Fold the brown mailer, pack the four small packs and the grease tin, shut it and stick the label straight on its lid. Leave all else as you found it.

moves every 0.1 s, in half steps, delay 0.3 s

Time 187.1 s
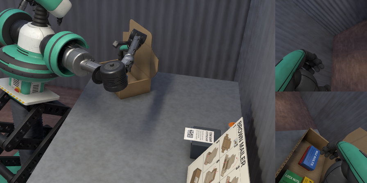C532 R497706638503600504457497590080t515500624i521594625m504595625r487596621l473590609e484663536 L387699753507598521406514469040t515481625i521425625m504426625r488425621l472423609e318719707

R567502382505510494500t500497500
R574506391502514489500
R584510404497520485500
R596516417493528480500
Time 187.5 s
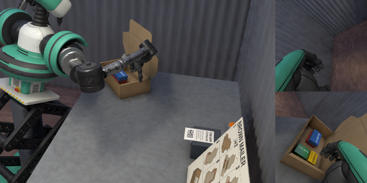C532 R511705613507599511462493592073t515504624i521591625m504592625r487592621l473590609e465659525 L387699753507598521406514469040t515481625i521425625m504426625r488425621l472423609e318719707

R605520430492532476500
R613522437494522482500
R617524444500514490500
R621524451500522483500
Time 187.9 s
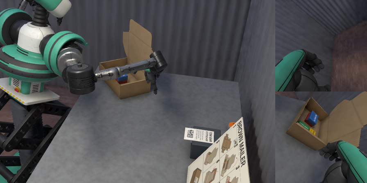C532 R527707594517598510473495596075t515502624i521591625m504592625r487592621l473590609e459659523 L387699753507598521406514469040t515481625i521425625m504426625r488425621l472423609e318719707

R620522457493534470500
R618518458490538463500
R618518458490540463500
R621520459490540463500
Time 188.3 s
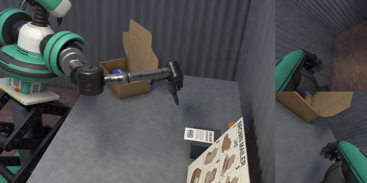C532 R555712579531595504492498600075t515502625i521591625m504592625r487592621l473590609e468662526 L387699753507598521406514469040t515481625i521425625m504426625r488425621l472423609e318719707

R622520460490540463500
R622520460490540463500
R612520463491538464500
R569512479495524476500
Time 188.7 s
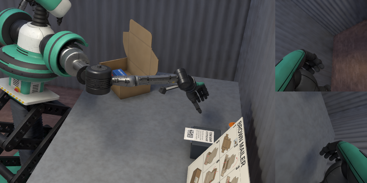C532 R578715571551585489517503598075t515502625i521591625m504592625r487592621l473590609e475663530 L387699753507598521406514469040t515481625i521425625m504426625r488425621l472423609e318719707

R524504495
R503500500
hold
hold
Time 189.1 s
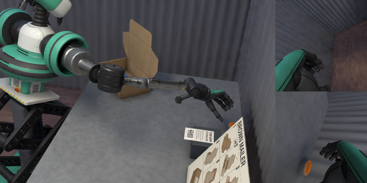C532 R604718561564569467545500589075t515502625i521591625m504592625r487592621l473590609e485665536 L387699753507598521406514469040t515481625i521425625m504426625r488425621l472423609e318719707

hold
R501502502
R501502502
hold
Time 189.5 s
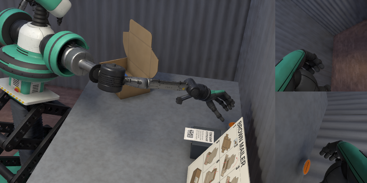C532 R605718561565568467546500589075t515502625i521591625m504592625r487592621l473590609e485665537 L387699753507598521406514469040t515481625i521425625m504426625r488425621l472423609e318719707

hold
hold
R519516496t500502500i500498500m500499500r500499500l499502499
R537532493t500507500i499495500m500498500
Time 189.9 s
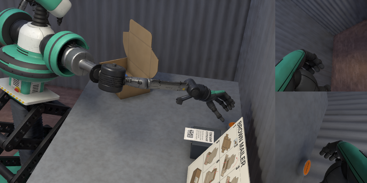C532 R605719562565568467546500589075t515502625i521591625m504592625r487592621l473590609e485665537 L387699753507598521406514469040t515481625i521425625m504426625r488425621l472423609e318719707

R541538492t500502500i500498500m500499500
R534536492t500499500i500501500
R524532495
R512528496
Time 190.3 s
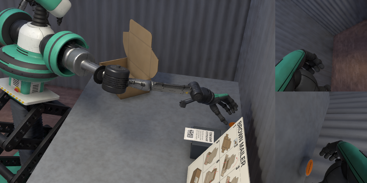C532 R610723561565569467545500589069t515506625i521588625m504590625r487592621l473589609e489668540 L387699753507598521406514469040t515481625i521425625m504426625r488425621l472423609e318719707

R508528497
R509528499
R506518498
R502506499
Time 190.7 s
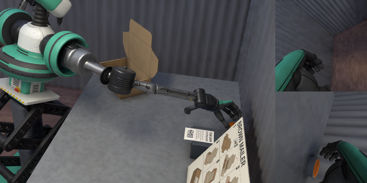C532 R615730560565569467545500589072t515504625i521590625m504590625r487592621l473589609e494672546 L387699753507598521406514469040t515481625i521425625m504426625r488425621l472423609e318719707

hold
Rt500502500i500496500m500497500r500497500l499499500
Rt500504500i500494500m500495500r500495500l499497500
Rt500504500i500494500m500495500r500495500l499498500
Rt500504500i500494500m500495500r500495500l499501499
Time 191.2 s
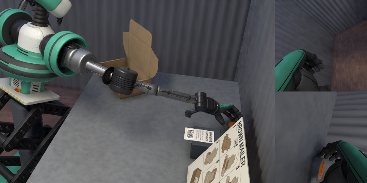C532 R616733559565568467546500589072t515504625i521590625m504590625r487592621l473589609e496674548 L387699753507598521406514469040t515481625i521425625m504426625r488425621l472423609e318719707

Rt500504500i500494500m500495500r500495500l499503498
Rt500504500i500495500m500495500r500495500l499503498
Rt500504500i500495500m500495500r500495500l499508498
Rt500504500i500495500m500495500r500495500
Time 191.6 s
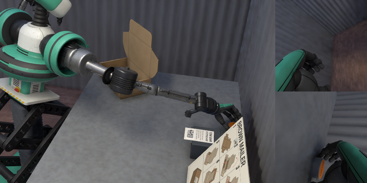C532 R616734559565568467546500589062t515507625i521584625m504585625r487586621l473583611e496674548 L387699753507598521406514469040t515481625i521425625m504426625r488425621l472423609e318719707

Rt500504500i500495500m500495500r500495500
Rt500504500i500495500m500495500r500495500
Rt500499500i500501500m500495500r500495500
Ri500501500m500498500r500495500
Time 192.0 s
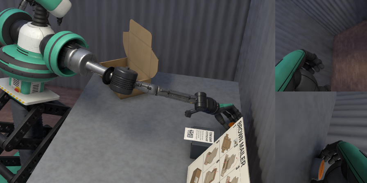C532 R616734559565568467546500589051t515512625i521577625m504579625r487580621l472588610e496674548 L387699753507598521406514469040t515481625i521425625m504426625r488425621l472423609e318719707

Rt500507500i500497500r500495500
Rt501515498i500493499m500499499
Rt501520497i500490499m500497499l500499500
Rm500495498
